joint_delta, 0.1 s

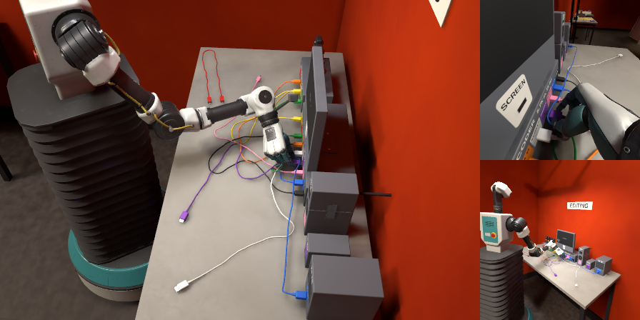R joints 27 9 64 -40 -88 136, 516 -461 39, 44 -35 -83, -61 -79 0, 6, tips 14 31 124, 15 60 126, 7 45 63, -10 43 56, -22 42 51. Torso joints 366. Base. Camera -82 -1243 1089, 31 60 -73, 89 -46 0

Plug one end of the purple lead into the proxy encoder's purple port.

R508502487501505502494t502509498i502490497m500500500r500500500l500500500
